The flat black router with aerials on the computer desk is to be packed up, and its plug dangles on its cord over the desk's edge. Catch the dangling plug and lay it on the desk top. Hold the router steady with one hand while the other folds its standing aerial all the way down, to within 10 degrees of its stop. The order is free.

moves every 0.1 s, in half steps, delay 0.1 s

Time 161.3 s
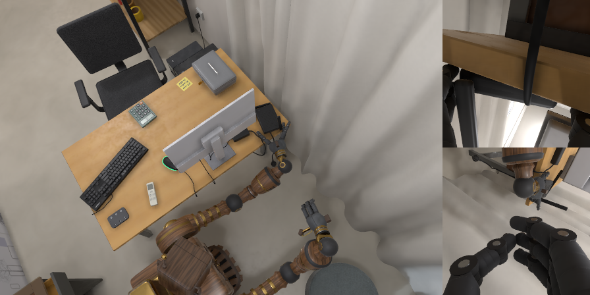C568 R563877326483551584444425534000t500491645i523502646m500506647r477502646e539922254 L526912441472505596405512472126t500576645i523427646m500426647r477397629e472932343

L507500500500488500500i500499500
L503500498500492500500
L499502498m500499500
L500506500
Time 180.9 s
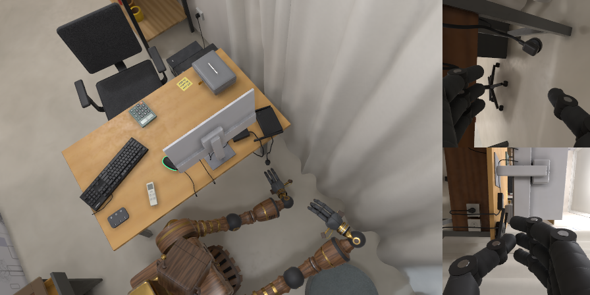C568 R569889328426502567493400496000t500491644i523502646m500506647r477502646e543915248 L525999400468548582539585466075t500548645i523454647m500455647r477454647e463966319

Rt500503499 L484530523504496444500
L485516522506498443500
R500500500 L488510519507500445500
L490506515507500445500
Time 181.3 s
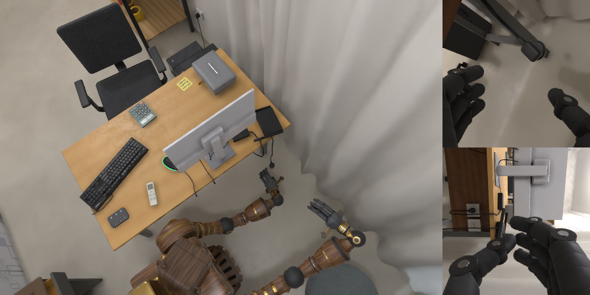C568 R569889328426502567493400496000t500491644i523502646m500506647r477502646e543915248 L521999405488554583573562470075t500548645i523454647m500455647r477454647e451979316

R499498498 L493504508506498443500
Rm500497498 L495504507504498444500
Rt500502499 L496502505504500451500
L496502500503500457500
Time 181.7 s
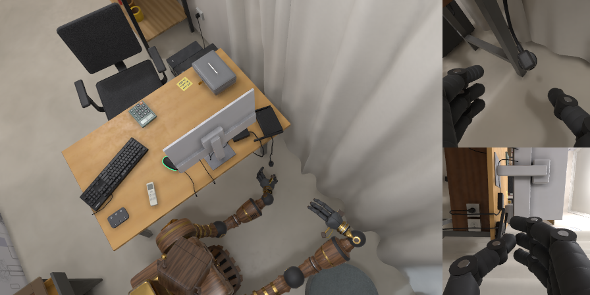C568 R569889328426503567493400496000t500491644i523502646m500506647r477502646e543916248 L521999407510551585592527473075t500548645i523454647m500455647r477454647e440987312

Rm500497499 L497500499502498464500
L497500499501500474500
L497500499501500481500
L497498499500500488500
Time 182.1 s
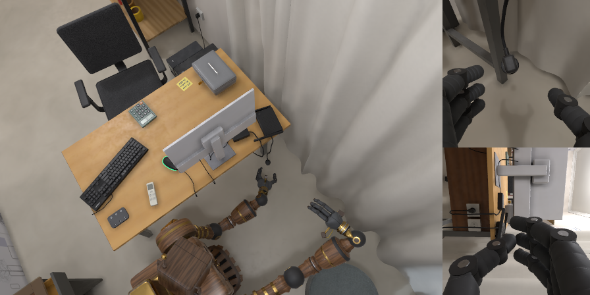C568 R569889328426502567493400496000t500491644i523502646m500506647r477502646e543916248 L520999407522546586596504473075t500548645i523454647m500455647r477454647e435990311

L499498498500500496500
Rt500503499m500496499 L500500500
hold
hold
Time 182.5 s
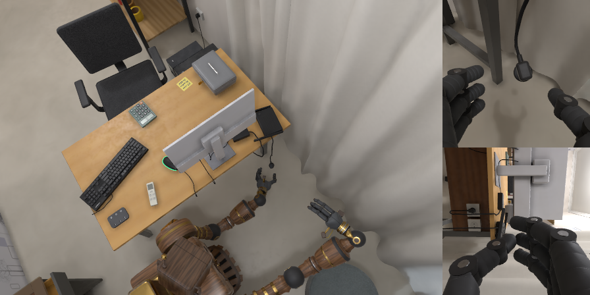C568 R569889328426502567493400496000t500491644i523502646m500506647r477502646e543916248 L520999407523546586596500473075t500548645i523454647m500455647r477454647e434990310

hold
hold
hold
hold
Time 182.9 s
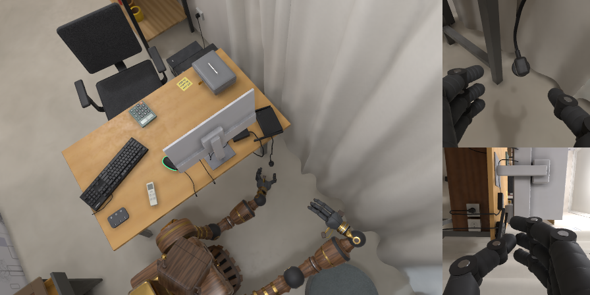C568 R569889328426502567493400496000t500492644i523502646m500506647r477502646e543916248 L520999407523546586596500473075t500548645i523454647m500455647r477454647e434990310

hold
hold
Rt500502499m500497498
hold
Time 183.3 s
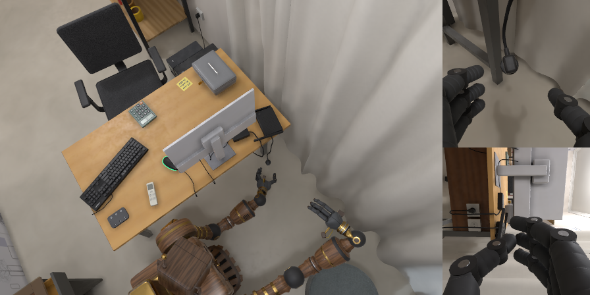C568 R569889328426502567493400496000t500492644i523502646m500506647r477502646e543916248 L520999407523546586596500473075t500548645i523454647m500455647r477454647e434990310

hold
Rm500497499
hold
hold
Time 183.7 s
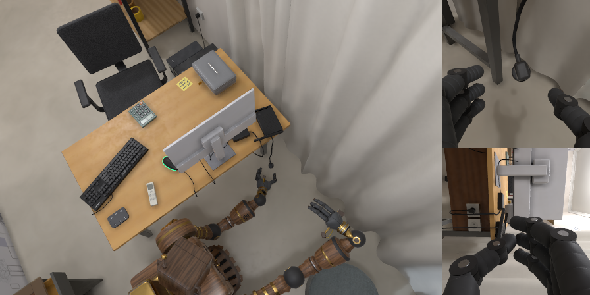C568 R569889328426502567493400496000t500492644i523502646m500506647r477502646e543916248 L520999407523546586596500473075t500548645i523454647m500455647r477454647e434990310

hold
Rt500503499
hold
hold
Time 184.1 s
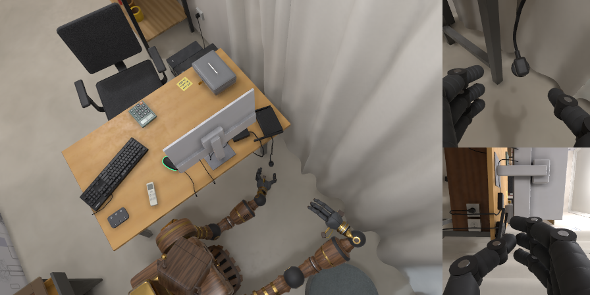C568 R569889328426502567493400496000t500492644i523502646m500506647r477502646e543916248 L520999407523546586596500473075t500548645i523454647m500455647r477454647e434990310

hold
hold
hold
hold
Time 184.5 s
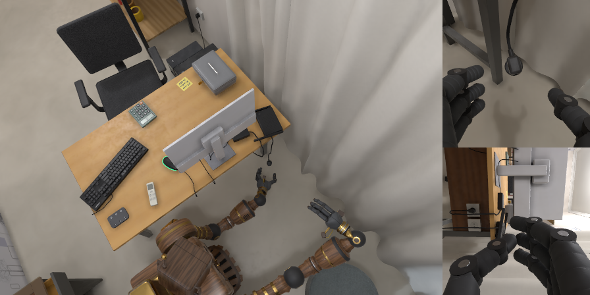C568 R569889328426502567493400496000t500492644i523502646m500506647r477502646e543916248 L520999407523546586596500473075t500548645i523454647m500455647r477454647e434990310

hold
hold
hold
hold
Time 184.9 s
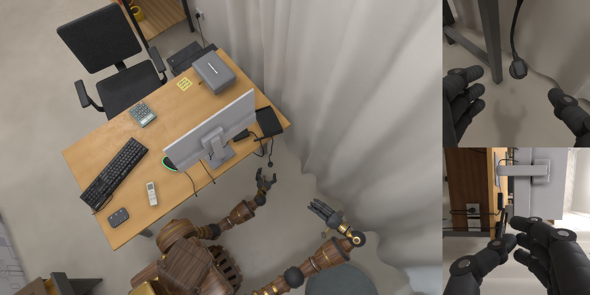C568 R569889328426502567493400496000t500492644i523502646m500506647r477502646e543916248 L520999407523546586596500473075t500548645i523454647m500455647r477454647e434990310

hold
hold
hold
Rt500502499
